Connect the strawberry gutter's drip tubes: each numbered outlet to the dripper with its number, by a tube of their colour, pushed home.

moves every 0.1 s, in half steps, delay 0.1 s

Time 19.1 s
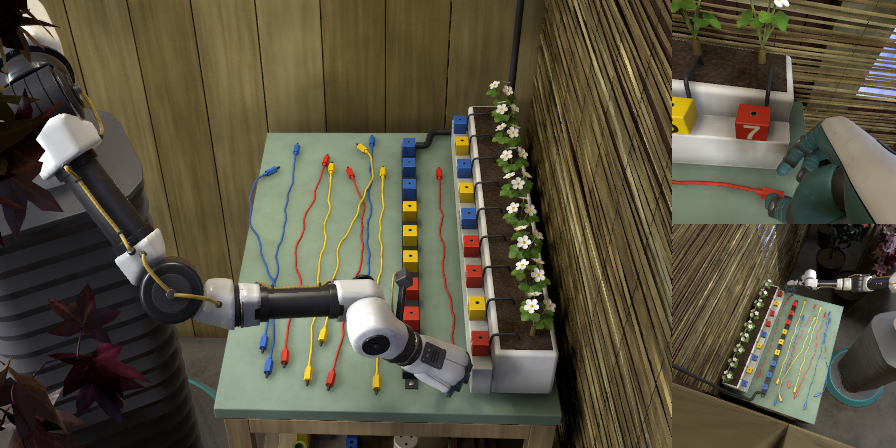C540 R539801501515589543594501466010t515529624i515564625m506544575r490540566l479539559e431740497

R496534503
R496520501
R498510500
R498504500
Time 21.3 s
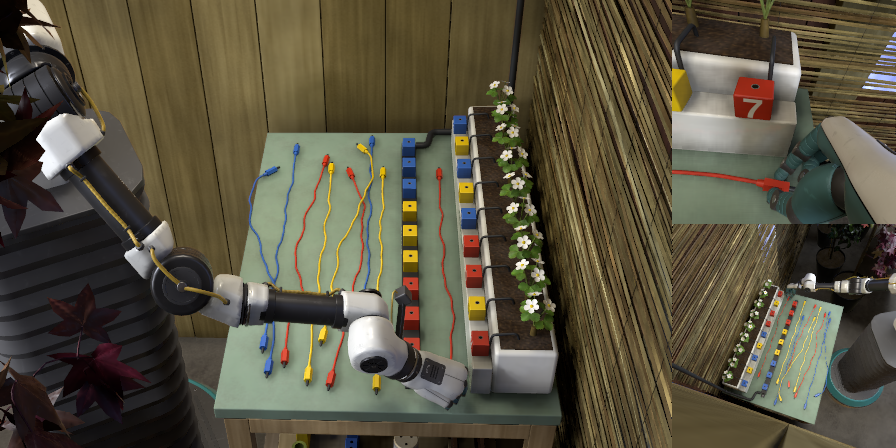C540 R539806501515589543594501466002t515534625i516557626m507544569r490540561l479540555e431740499

R498440500r500501499
R496434503
R496436503
R498450502
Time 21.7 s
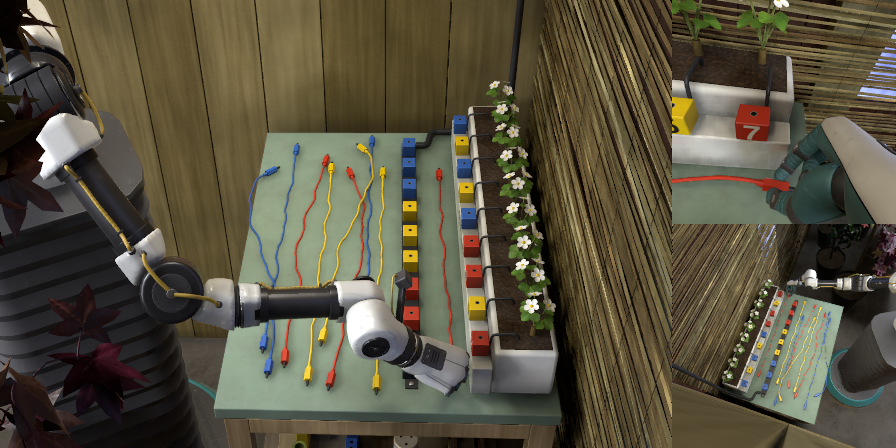C540 R539795501515589543594500466002t515534625i516557626m507544568r490541560l479540554e428739493

R498468500
hold
R498492502
hold
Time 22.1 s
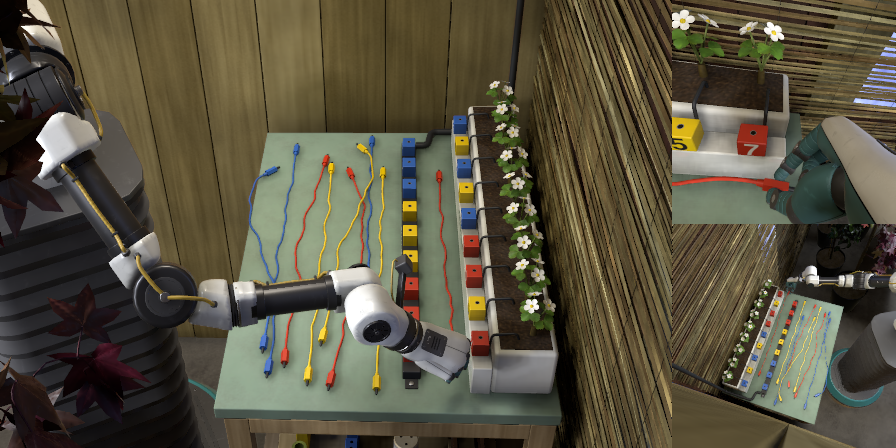C540 R539790501515589543594501466002t515534625i516557626m507544568r490541560l479540554e428738491

hold
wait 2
R485484507498502500500
R468472513496504503500
R437462523496506503500
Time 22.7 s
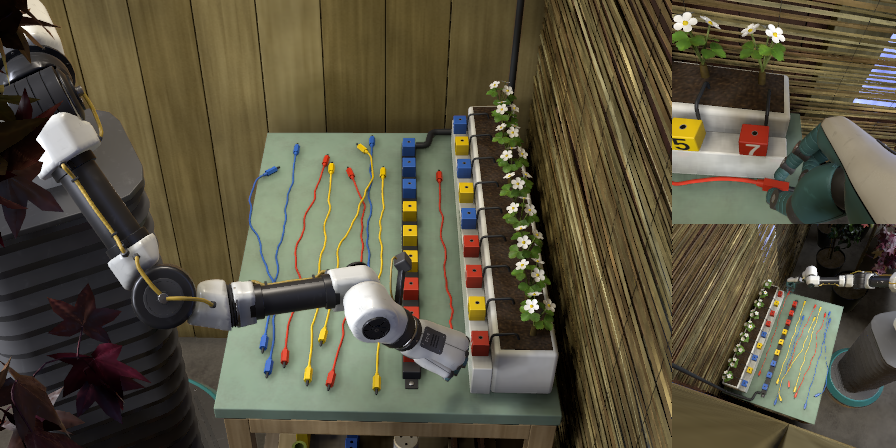C540 R537788502515590542594501465002t515534625i516557626m507544568r490541560l479540554e425738488

R409464535497508505500
R389478546497512505500
R384498551496512503500
R384522551500514500500t502507498
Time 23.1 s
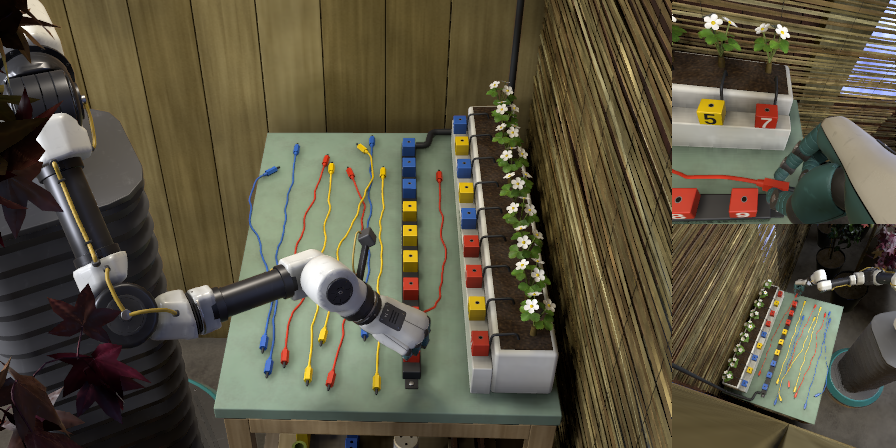C540 R518784509516591538591502458002t515534625i516557626m507544568r490541560l479540554e410737477

R391544547502514498500t502508498i501494498
R410568537505516495500m500500499
R435580530505514495500r500501499
R461576518504510497500t500506498i501495498
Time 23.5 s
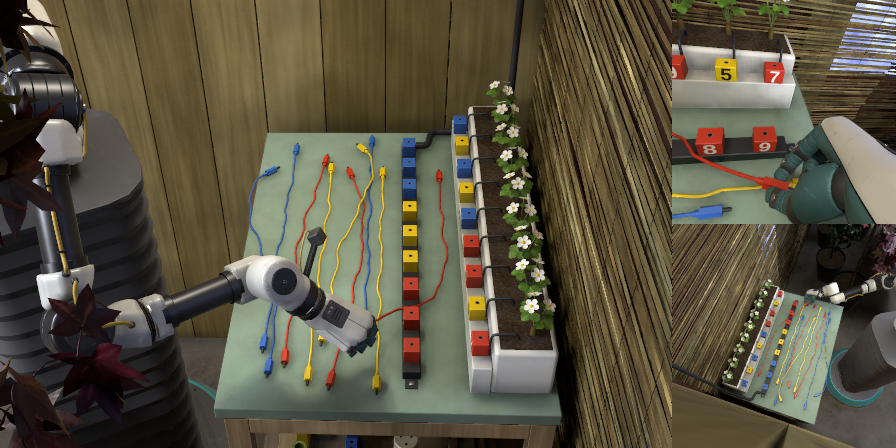C540 R500795517523590538586500448001t517535625i516557626m507544567r490541560l479540554e392746482

R484560510504506497500r499500500
R496542503r500500501
R498532502m500500501
R500520502
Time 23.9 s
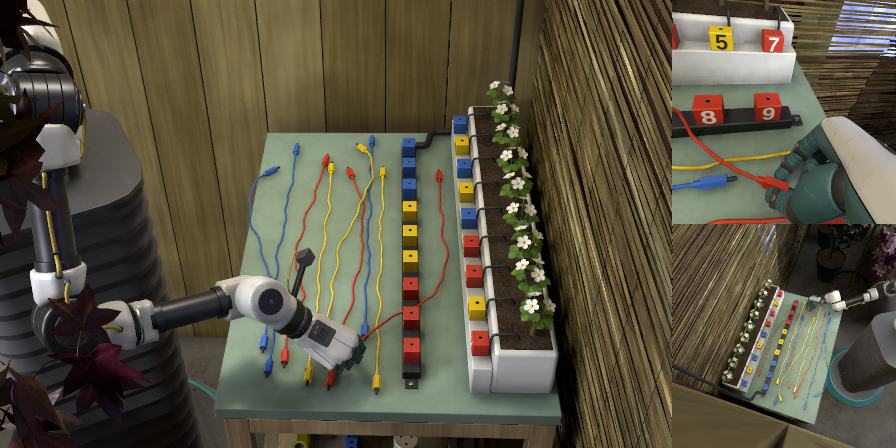C540 R497806518525589539584500446001t517535625i516557626m507544567r490542560l479540554e388751489

R500512502
hold
hold
hold
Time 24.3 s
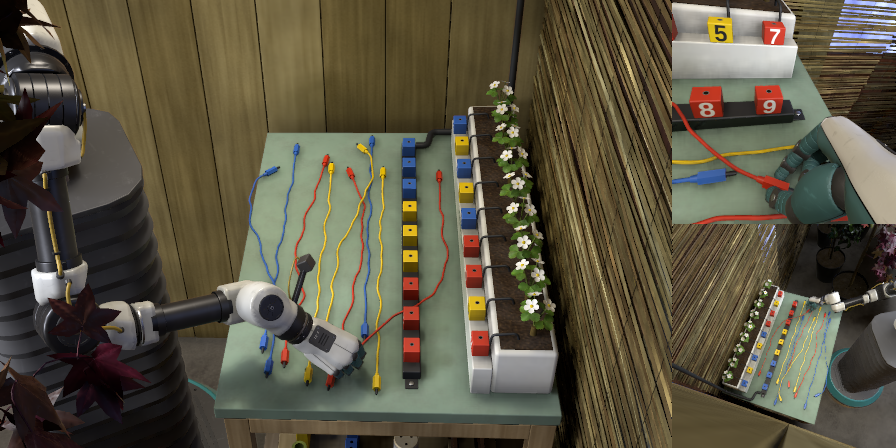C540 R497808518525589539584500446001t517535625i516558626m507544568r490542560l479540554e388751490

hold
R500498502
R503500504
hold
hold
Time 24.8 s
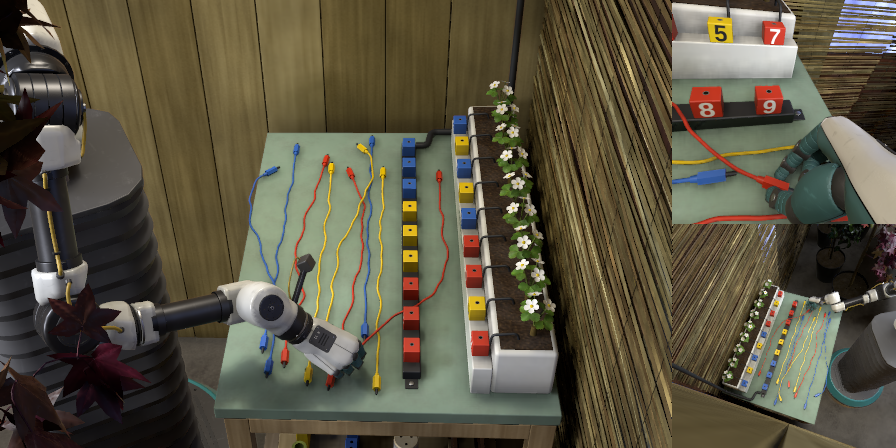C540 R498808518525589539584500446001t517535625i516557625m507544568r490542560l479540554e388752491

R500498502
hold
hold
Rt500503499i500497499
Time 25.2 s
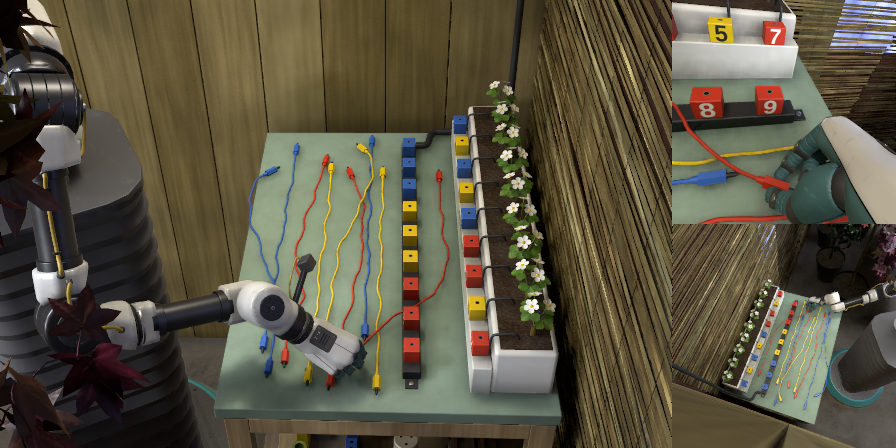C540 R498808518525589539584500446001t517535625i516557625m507544568r490542560l479540554e388752491

Rt500501500i500501500
Rt500498500i500502500
Rt500496500i500504500
Rt499494500i499506500m500500502r500499501l500500501
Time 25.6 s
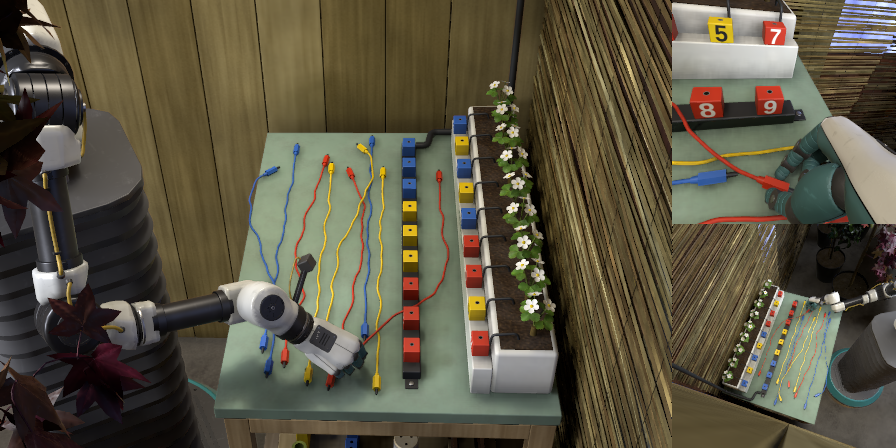C540 R498808518525589539584500446005t517532625i516560625m507544568r490542560l479540554e388752491

R500496502t499496500r500500502l500499502
Rm500500502r500500502l500499504
Rt499499500m500500502r500500502l501499503
Rt499500500m500500502r500500502
R500496502m499500502r500500502l500500502
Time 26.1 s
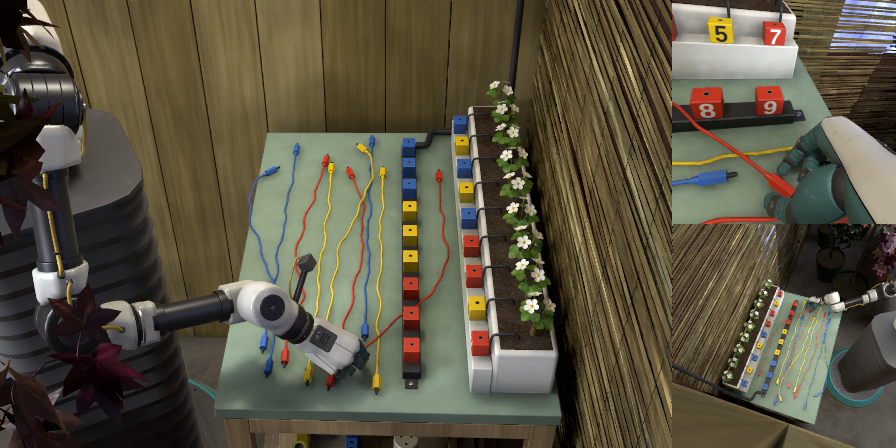C540 R498808518525589539584500446011t515528625i515565626m507544572r490541563l479539558e388752491

R500490502m499500502
R500480502r500499501l500500501
R498464502m500500502r500499501
R498444502
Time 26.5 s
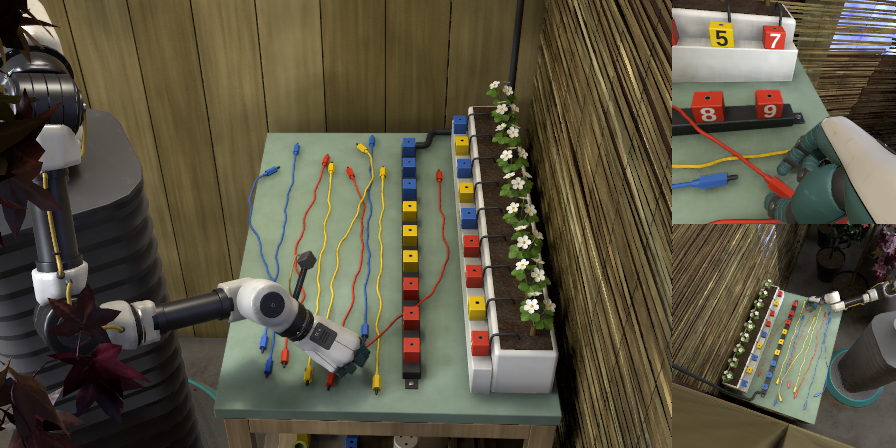C540 R498804518525589539584500446011t515528625i515565626m506544574r490541565l479539560e388750489

R500438502r500500501
R500448502
R500466502
hold
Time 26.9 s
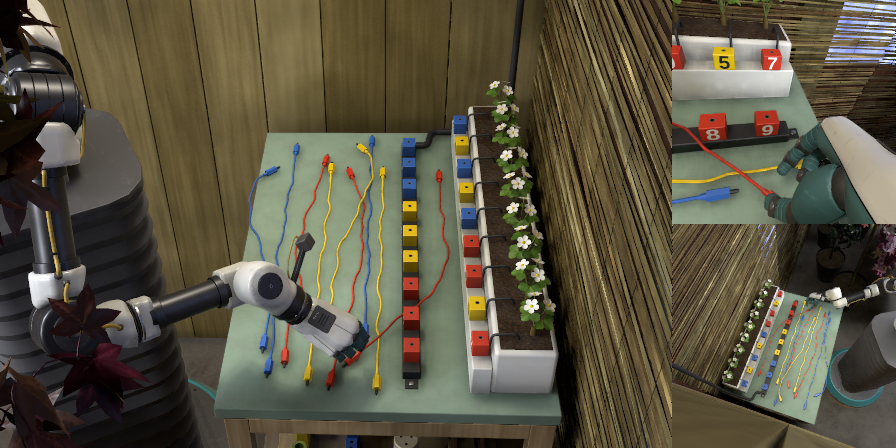C540 R498794518525589539584500446011t515528625i515565626m506544575r490541566l479539560e390746483

hold
hold
R514490507498498502500t500489500i500511500
R533480513497496505500t500477500i500523500
R562468524496494509500t500468500i500532500
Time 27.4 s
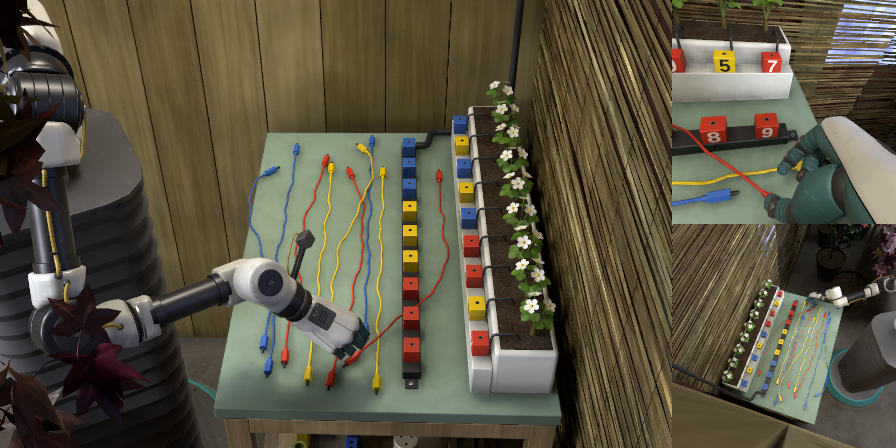C540 R499793519524589538585500447021t515522625i515571626m506544575r490541566l479539560e393747484

R579466528496494511500t500472499i500526499
R575468527498494509500i500515498
R553478520497494507500
R525488511
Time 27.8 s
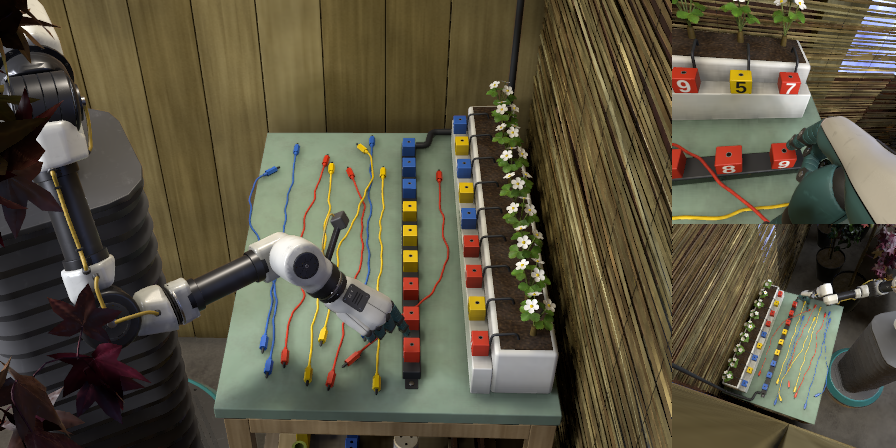C540 R513788523516591538587505450068t515491624i515603625m506544575r490541566l479539560e407749493

R507492505
hold
R498496500500500500500
hold
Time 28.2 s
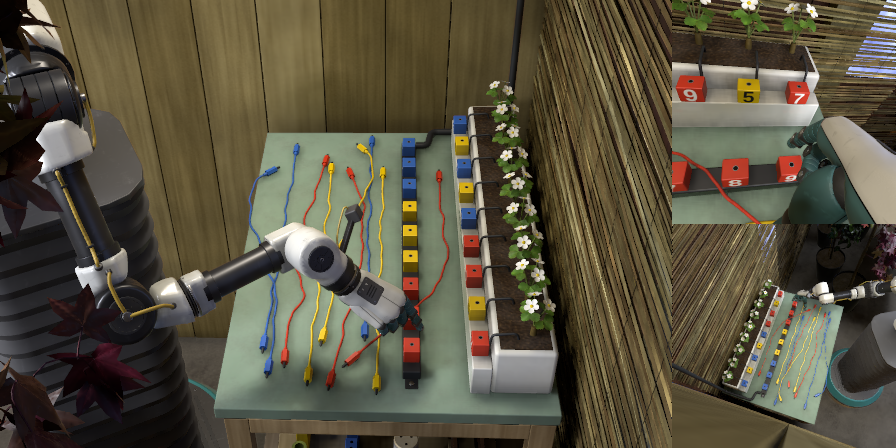C540 R515787524515592537587505451069t515490624i515604624m506544575r490541566l479539560e409750494

hold
B502502504
B506509515
B513518532
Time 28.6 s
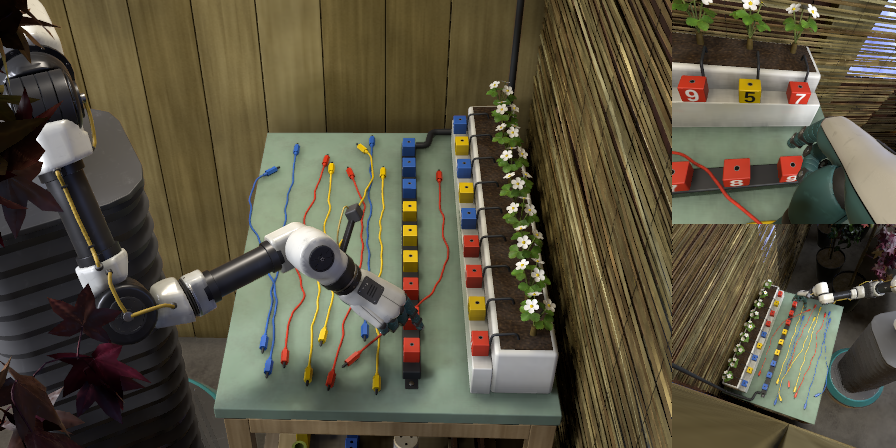C540 R516787527514591538588506453069t515490624i515604624m506544575r490541566l479539560e410749496

B520528548
B525536561
B528541568
B529543573
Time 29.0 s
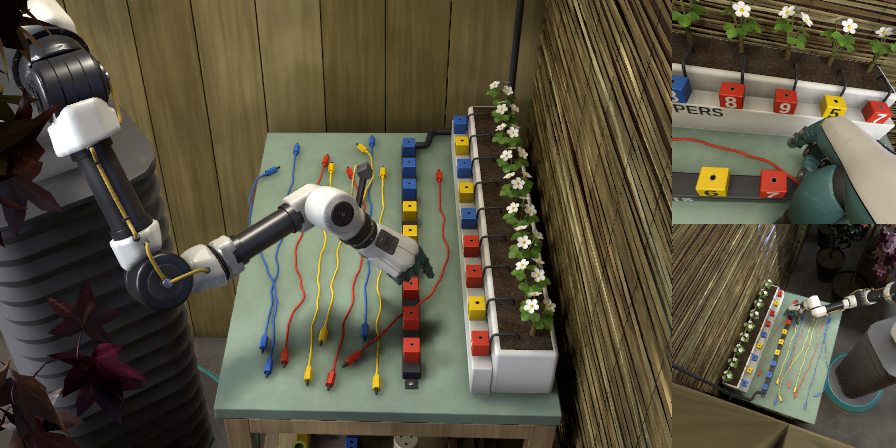C540 R523787569508592539594506467069t515490624i515604624m506544575r490541566l479539560e423750521

B528542572
B525538566
B522533556
B517524541
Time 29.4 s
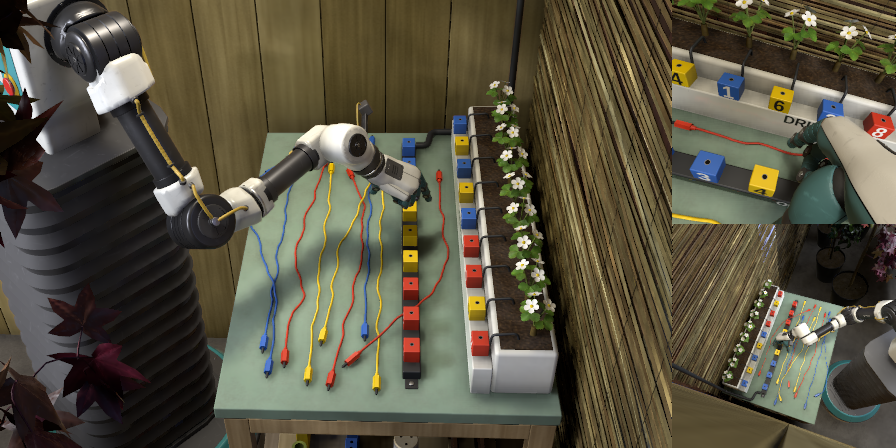C540 R523787618501592540599506486069t515490624i515604624m506544575r490541566l479539560e434749551

B510514525
hold
hold
hold
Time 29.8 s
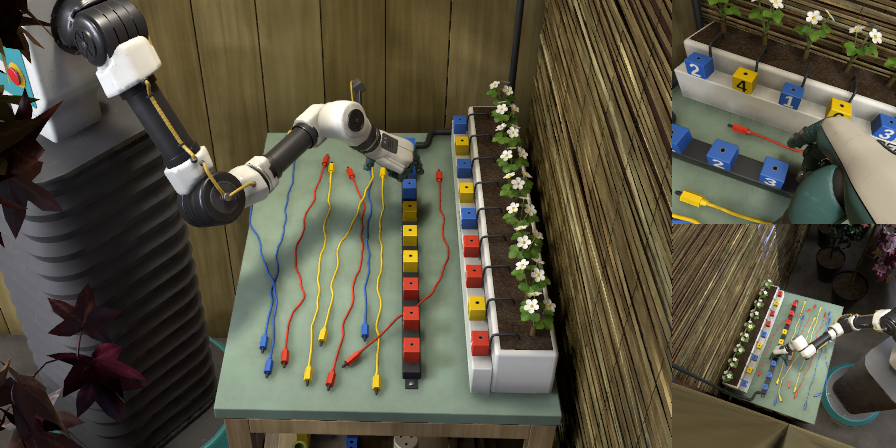C540 R521787629499592540599506490069t515490624i515604624m506544575r490541566l479539560e436749558

hold
hold
hold
hold
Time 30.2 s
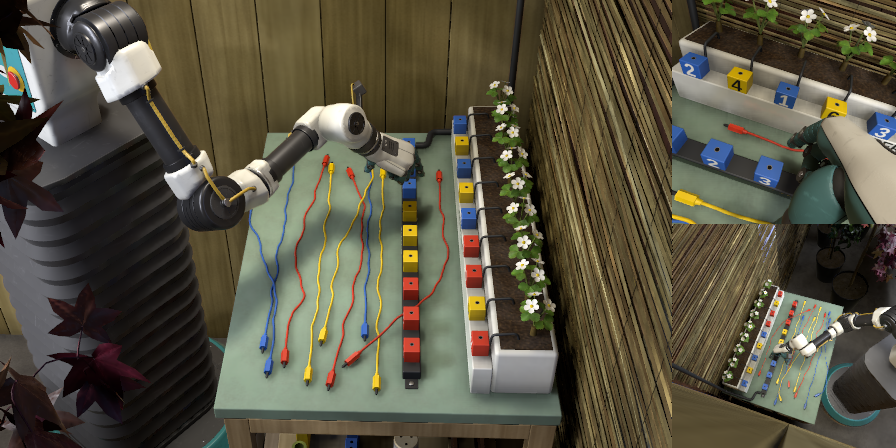C540 R521787629499592540599506490069t515490624i515604624m506544575r490541566l479539560e435750559

hold
hold
hold
R512496513498498502500
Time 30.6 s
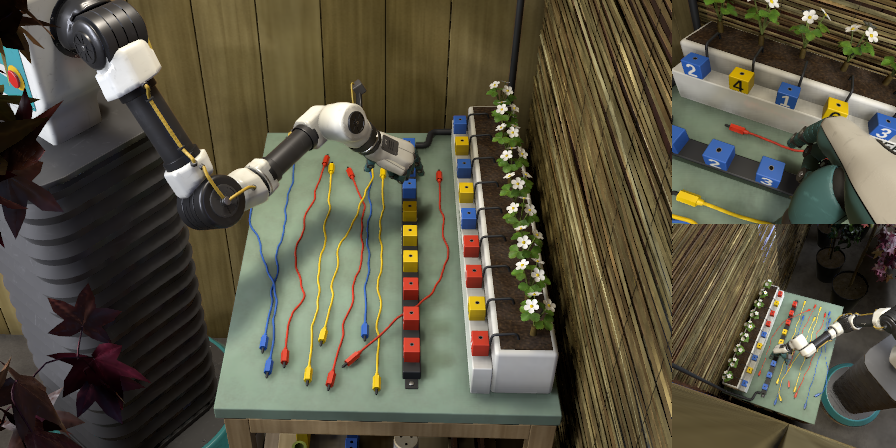C540 R521787629499592540599506490069t515490624i515604624m506544575r490541566l479539560e435749559

R527494528497496504500
R551486549494494507500
R565480562492492509500
R562476558492492509500
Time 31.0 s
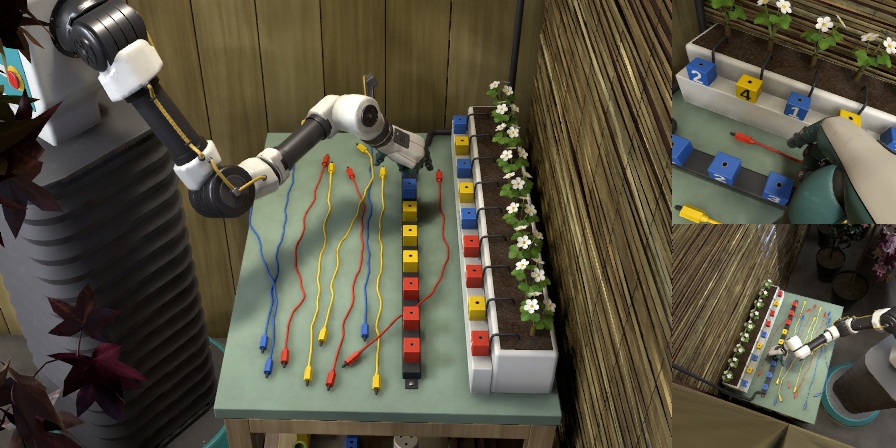C540 R530785636494593537599509494069t515490624i515604624m506544575r490541566l479539560e443749573

R541482541
R519488518498498502500
hold
R498494500500500500500
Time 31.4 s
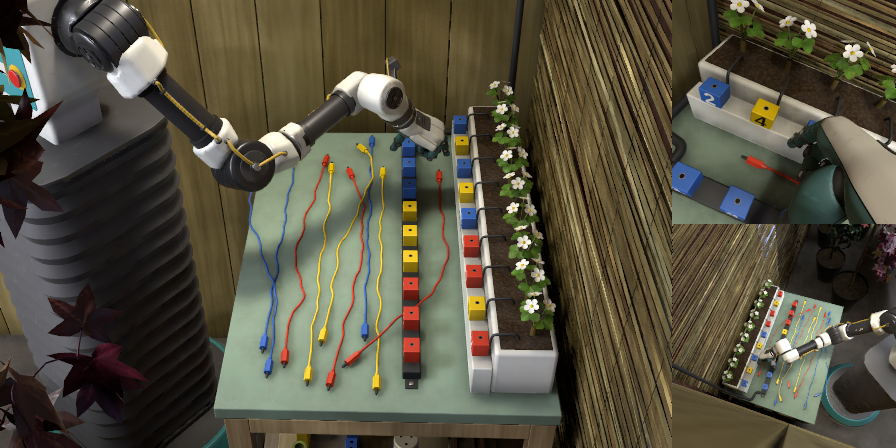C540 R536783642490593535599512496069t515490624i515604624m506544575r490541566l479539560e448746583

hold
hold
R499504506
R498512512
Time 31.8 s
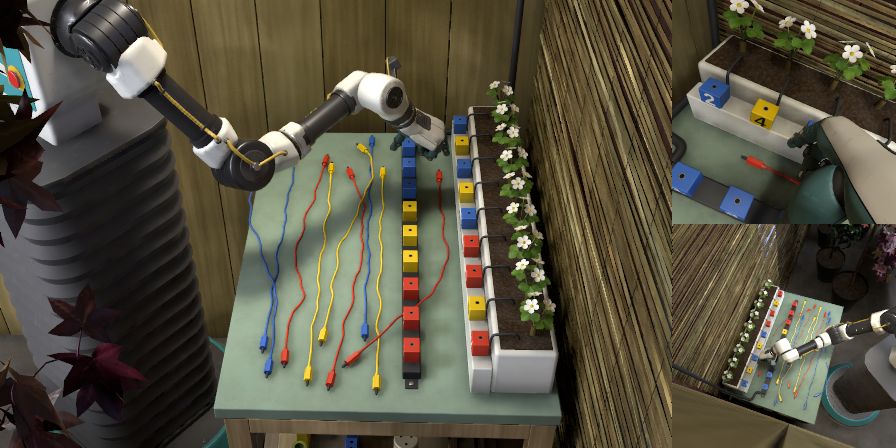C540 R536783642490593535599512496069t515490624i515604624m506544575r490541566l479539560e448746583

R500524522
R500532529
R501538533500502500500
R499538533
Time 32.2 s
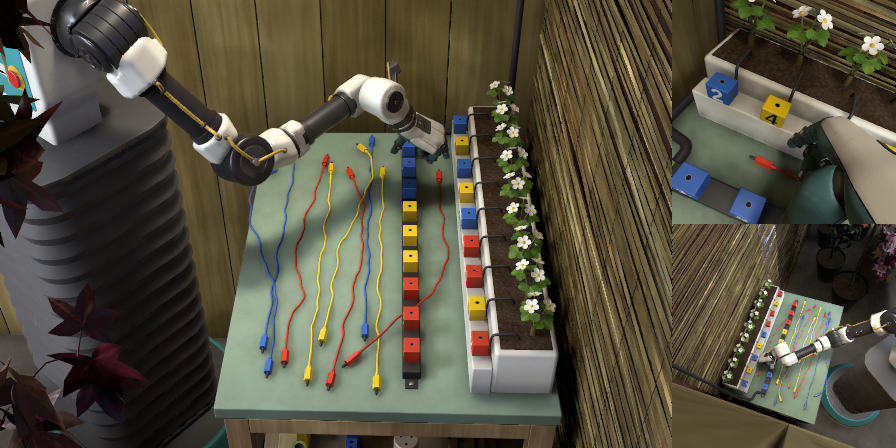C540 R537790647490593535599513495069t515490624i515604624m506544575r490541566l479539560e447747590

R499536524
R499532514
R499530504
R498528502500500498500
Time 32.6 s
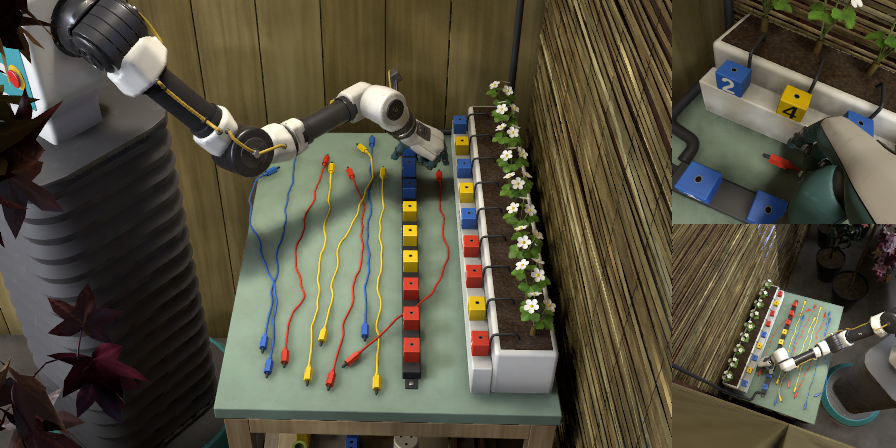C540 R537797651490593535599513495069t515490624i515604624m506544575r490541566l479539560e446746596

R498528500
R498526500
R494522499
R490518500
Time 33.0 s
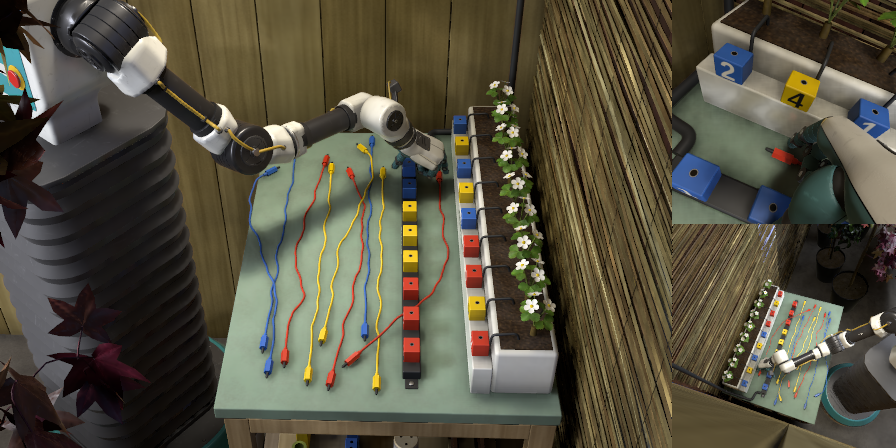C540 R537804651490593535599512495069t515490624i515604624m506544575r490541566l479539560e446746597

R484508501
R477502501
R478498500
R482496500
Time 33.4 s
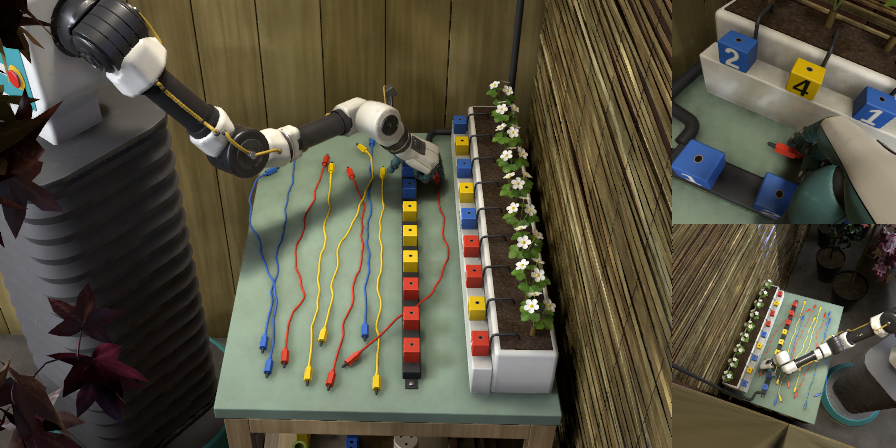C540 R534805651491593535599512495070t515490624i515604624m506544575r490541566l479539560e443748596

R487494502m500499499
R491488502
R493480503
R493472503m500498498
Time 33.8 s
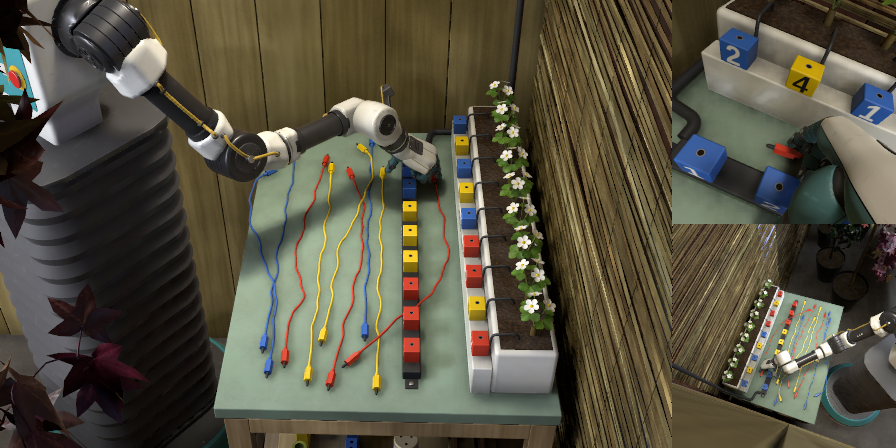C540 R533804650490593535599513495070t515490624i515604624m506545576r490541566l479539560e443749595

R493472505
R496480501
R500488500
Rm500500501
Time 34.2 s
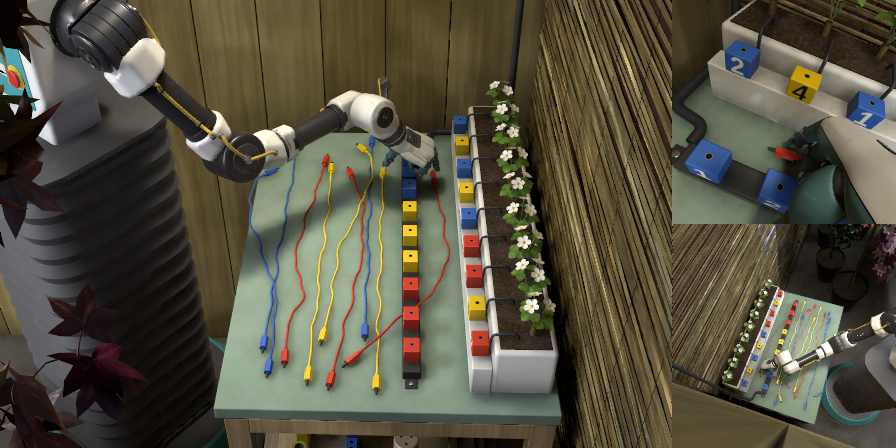C540 R532800651490593535599512495069t515490624i515604624m506543574r490541566l479539560e442749594

hold
hold
hold
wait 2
R494496499
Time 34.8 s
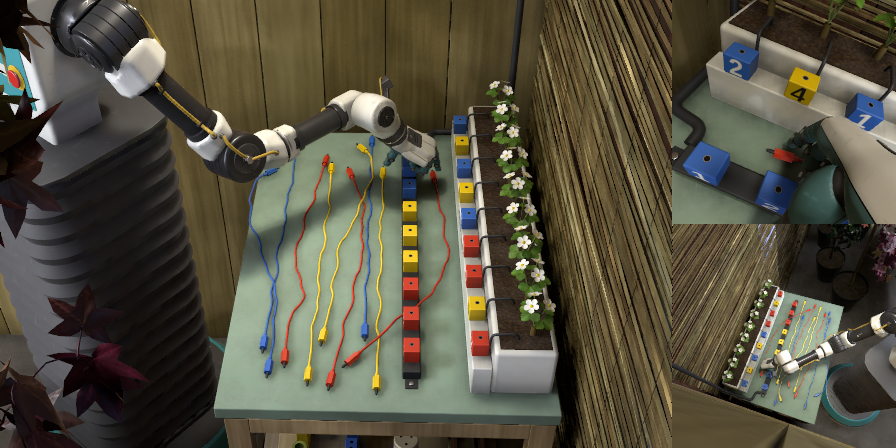C540 R533800651490593535599512495069t515490624i515604624m506543574r490541566l479539560e443749594

hold
hold
hold
R502488500496496497500t500508501i500492501
R510478500491490494500t500514501i500485501
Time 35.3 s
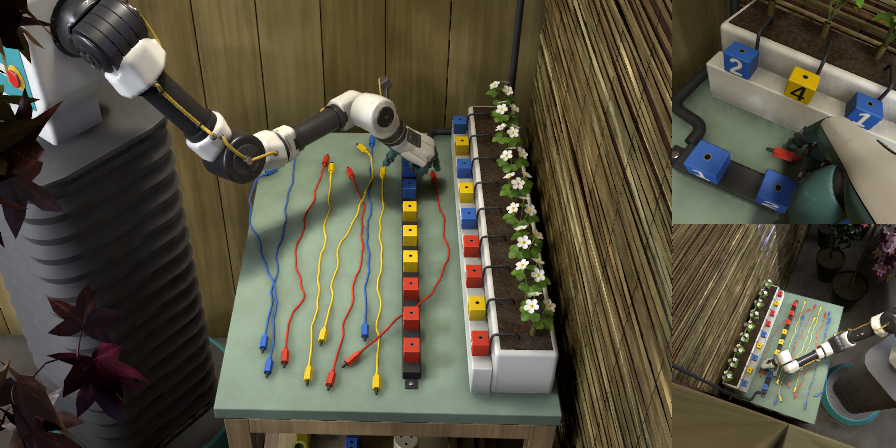C540 R532800651490593535599512495068t515490624i515603624m506543574r490541566l479539560e442749594

R522464502484480491500t500513500i500486500
R532456504478472487500t500510500i500489500
R538454506475468485500t500511500i500488500
R540460504475468485500t500513500i500488500
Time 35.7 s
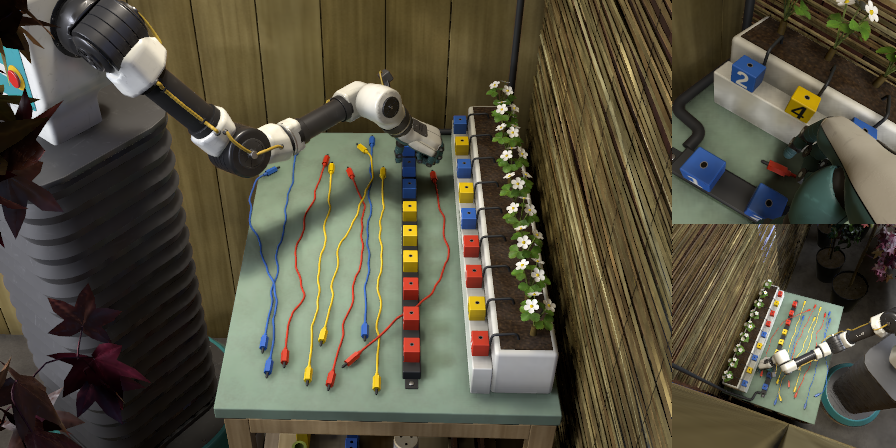C540 R538794651493597522599505509043t515507625i515585625m506543574r490541566l479539560e447745598

R532470502480474488500t500511500i500488500
R522480500487482493500t500509500i500488500
R508490500493492496500t500508500i500490500
Rt500510500i500494500
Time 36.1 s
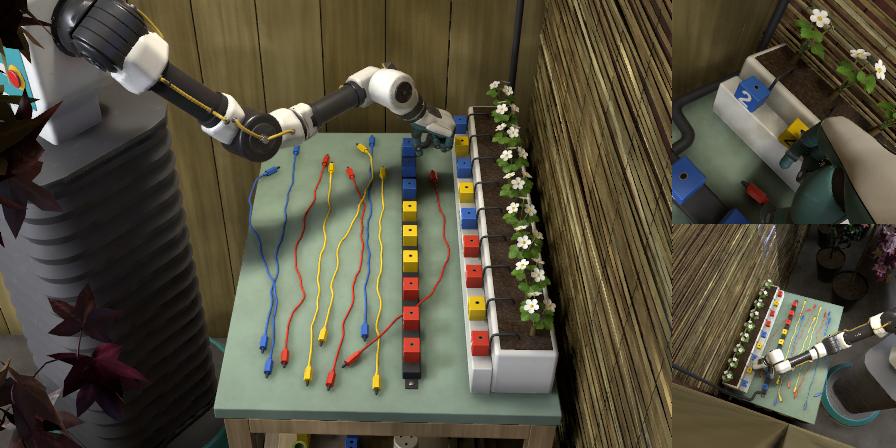C540 R544789651497600509597501525021t515520625i515569626m506543574r490541566l479539560e451741602

Rt500504499i500494499
Rt502517495i503481494m500500498r500500498l500500498
Rt500505499i500495499m500501500r499500500l500500499
R498500500t501513497i502490497m500500498r500500498l500500498
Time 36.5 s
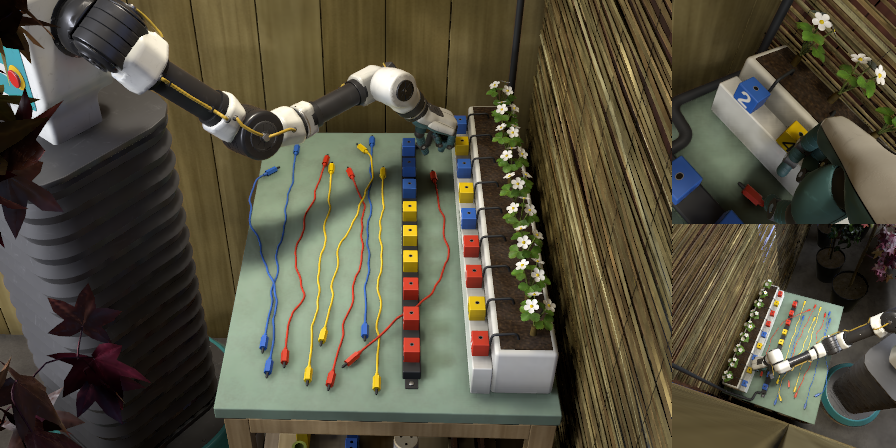C540 R544789651497600508597500525000t516534622i517554622m506543573r490541565l479539559e451741602

R498510500t499494502i498511503m500500501r500500501l500500501
R498526502500502498500
R498542502
R498554500502502498500
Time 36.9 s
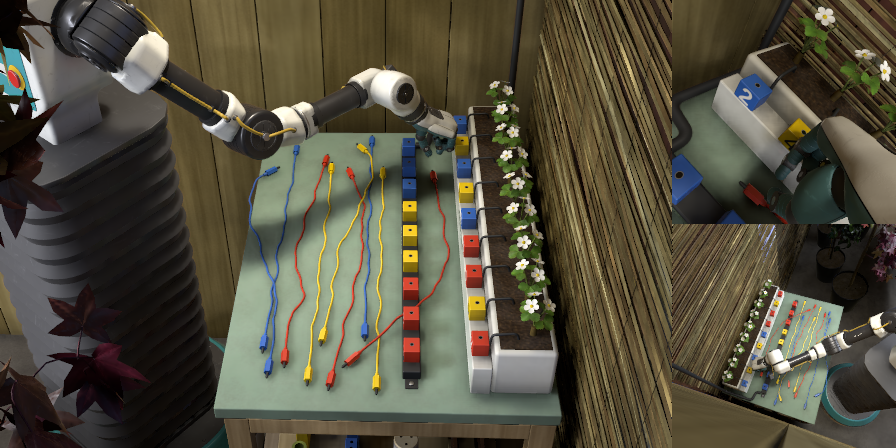C540 R544793651498600508597500524008t515531624i515563625m506543574r490540566l478539559e450741603

R498556500
R498550500500502500500
R498538502
R498524500
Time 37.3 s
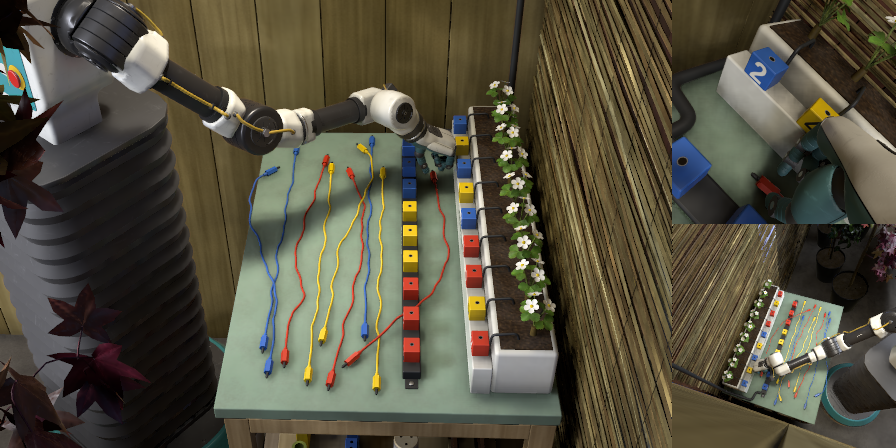C540 R545805651498600509597500523010t515529624i515564625m506543574r490541566l478539560e451739607

R496516499
hold
R496500499
hold
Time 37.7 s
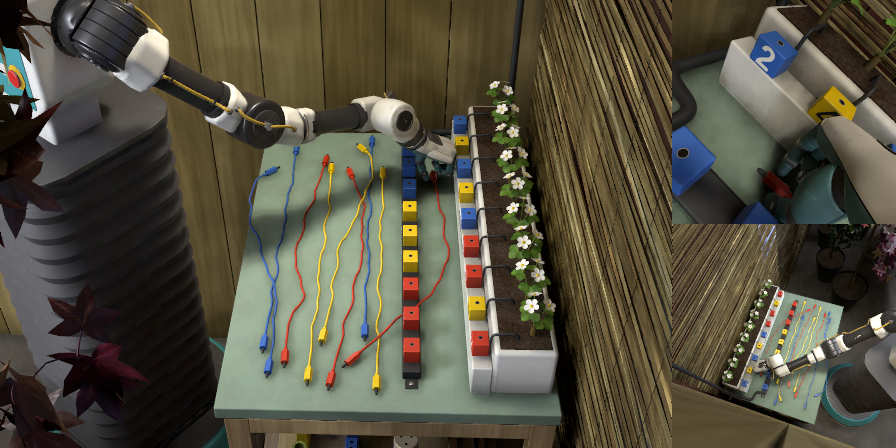C540 R545808651498600509597500523010t515529624i515564625m506543574r490541566l478539560e451739608

hold
R496498499t500504500i500496500
hold
Rt500504500i501495500
Rt500504500i501495500
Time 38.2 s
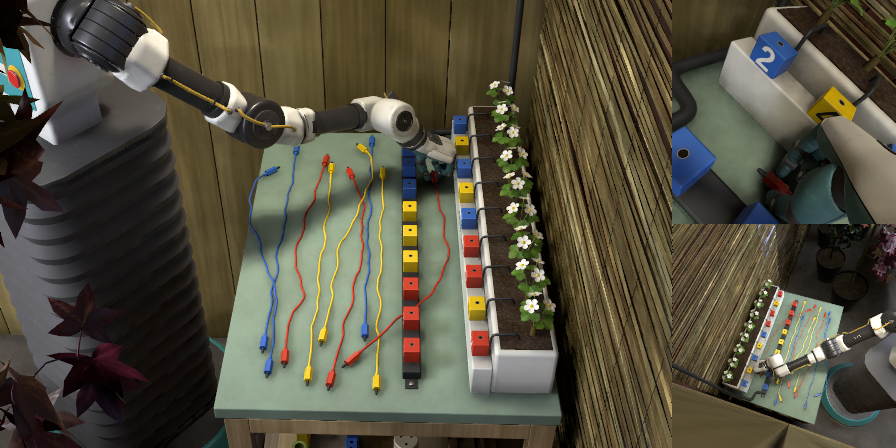C540 R545808651498600509597499523005t515533624i515562626m506543574r490541566l478539560e451739608

Ri501495500
Rt499500500i500498499
Rt500504499i501494498m500500498r500500499l501500499
Rm500500497r500500497l501500497
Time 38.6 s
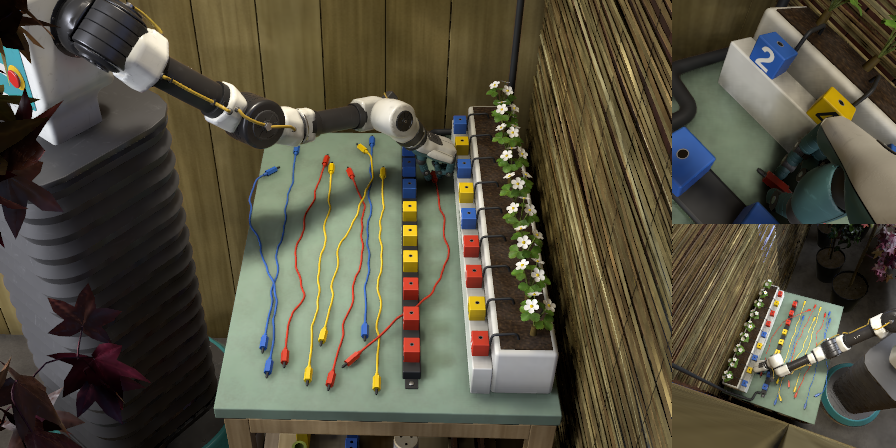C540 R545808651498600509597500523003t515533624i516559625m506543574r490541566l479539559e451739608

Rt501506498i501494498m500500497
R496494499m500500497r500500497l500500497
R496486499m500500497r500500497
R496476499i500495499m500500497l500501498
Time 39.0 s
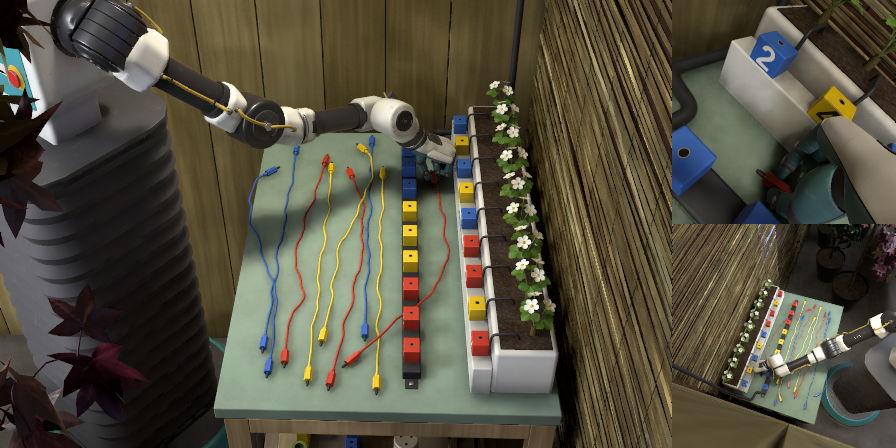C540 R544807651498600509597500523003t515534624i516558625m506544570r490540562l479539556e451739607

R498462500
R498448500m500500497r500501498l500501499
R498436500
R498432500
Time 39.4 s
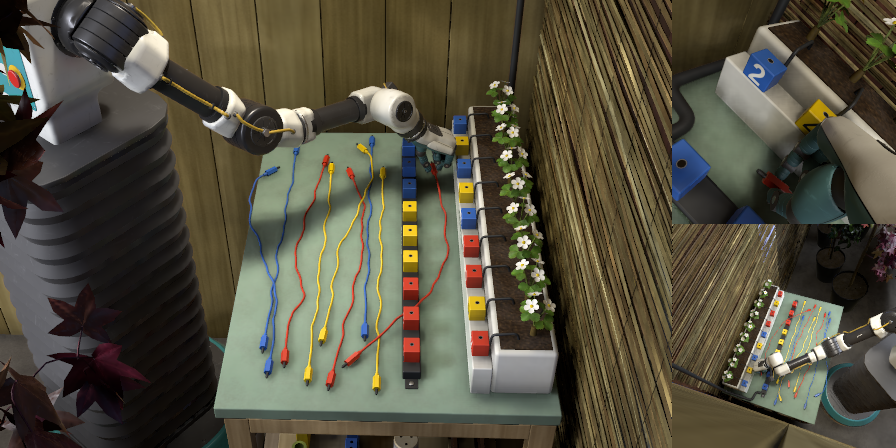C540 R544799651498600509597500523003t515534624i516559626m506544567r490541559l478540554e450741604

R498438500
R496454499
R496470499
hold
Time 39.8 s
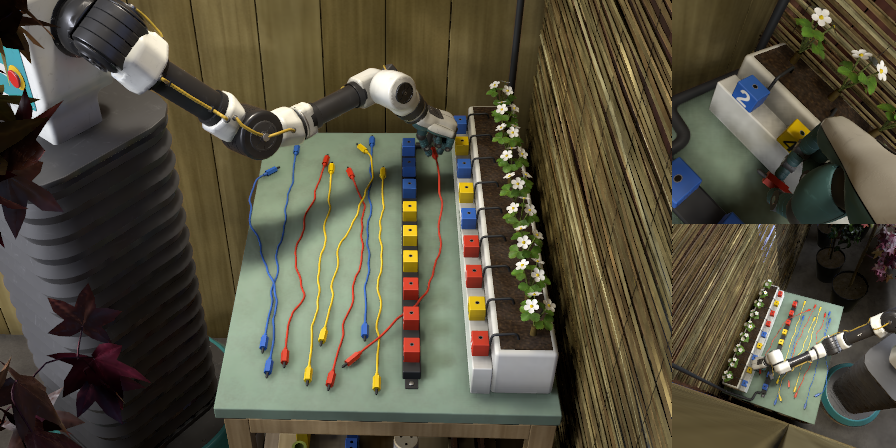C540 R544790651498600509597500523003t515534624i516559626m506544566r490541559l478540554e451741602

hold
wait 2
R487484495500496500500
R474472489500492500500
R446466475500486500500
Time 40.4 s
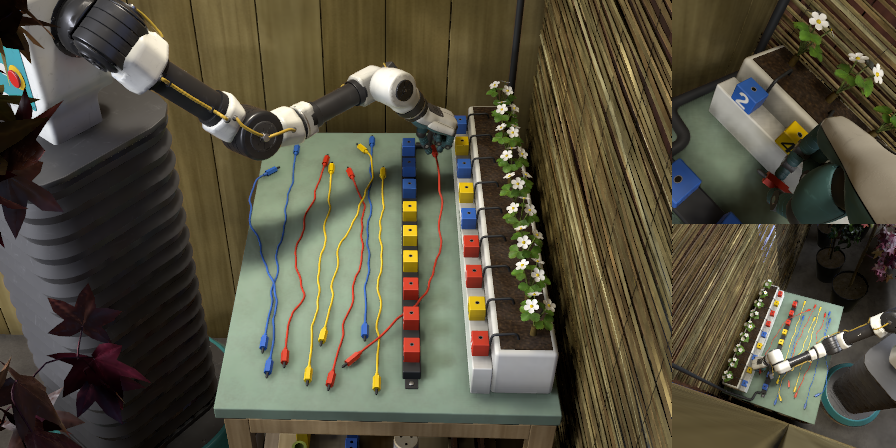C540 R543788651498600509597500524002t515534624i516559626m506544566r490541559l478540554e450743599

R422470462500482500500
R400486451500478500500
R392500447500478500500
R388518447500476502500
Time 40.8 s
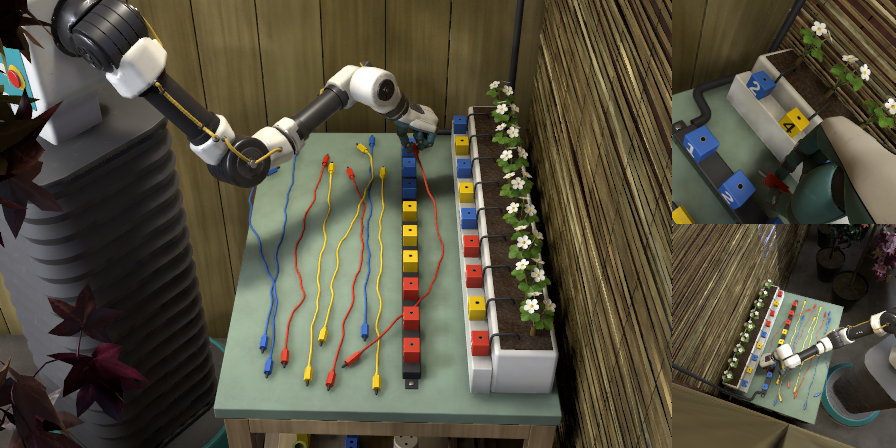C540 R528784643498600508593499536002t515534624i516559626m506544566r490541559l478540554e440751580

R392526449500476502500
R394538450500476502500
R400546451500478502500
R411556457500478502500
